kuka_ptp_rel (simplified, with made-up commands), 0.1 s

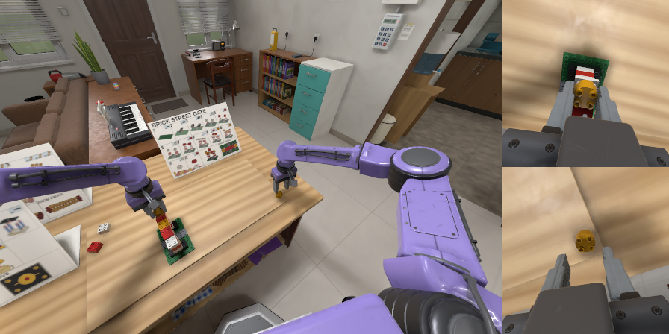R joints 104 46 58 89 -56 -82 54, 549 -269 79, 0 0 -100, 13 -99 0, 45. L joints 134 26 25 99 -31 -61 73, 520 224 136, 0 0 -100, 38 -92 0, 30. Torso joints 713. Base. Camera 128 -20 672, 69 -18 -70, -25 -97 0

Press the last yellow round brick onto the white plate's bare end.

R: PTP_REL {A1 -1.60, A2 -0.22, A3 0.52, A4 -0.58, A5 -1.23, A6 0.96, A7 -0.16}
L: PTP_REL {A1 -0.03, A2 0.02, A3 -0.07, A4 0.14, A5 -0.19, A6 0.24, A7 0.02}
L: GRIP(20.4)
SET_torso({t1 1.3})
